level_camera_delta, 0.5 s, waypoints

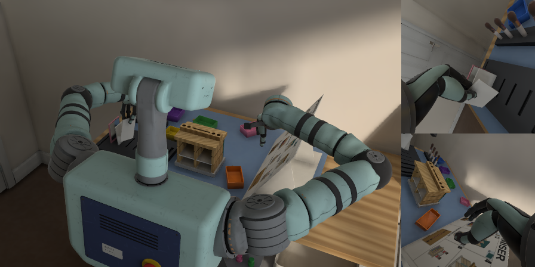R 204 758 1058, 0 100 9, -1 -9 100, 40, tips 13 13 105, 18 66 106, 3 66 105. L -257 869 1314, -18 97 -14, 75 4 -66, 0, tips 12 -32 105, 17 -44 106, 3 -44 106. Base. Camera 1799, 1 58 82, 100 -2 0

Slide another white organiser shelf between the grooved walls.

R500500500500500500501t500500500i500500500m500500500 L534483440470547543501t501488496i499508497m500505498 B500500500
